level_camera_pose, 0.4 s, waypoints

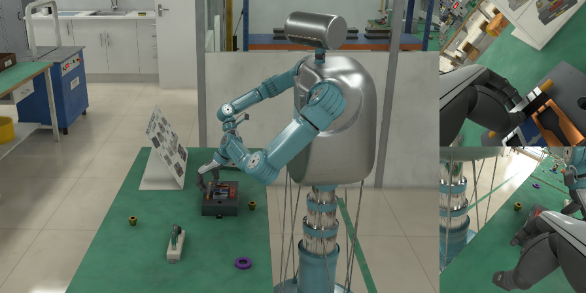R 92 880 2029, 34 94 -1, -6 1 -100, 34, tips 15 13 124, 15 80 126, 6 43 74. L -54 918 1814, 6 100 -4, 100 -7 -7, 11, tips 16 -35 123, 24 -62 125, 6 -62 126. Base. Camera 983, 0 38 93, 100 1 0
R523720757534594499494501400034t500500500i500500500m500500500 L487730704506600496600493493011t500500500i500500500m500500500 B500500500

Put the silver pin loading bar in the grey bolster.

R523720757534594499494501400035i500501500 L486725701507600499600493495031t500512501i500493500m500493500
